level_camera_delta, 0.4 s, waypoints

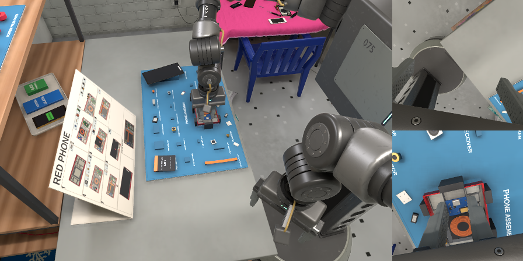R 44 783 652, 1 100 0, -99 1 -15, 26. L 178 592 206, 0 100 0, -76 0 65, 110. Base. Camera 836, 0 80 60, 100 0 0

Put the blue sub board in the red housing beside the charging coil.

R502500498500500500492 L500500500 B500500500
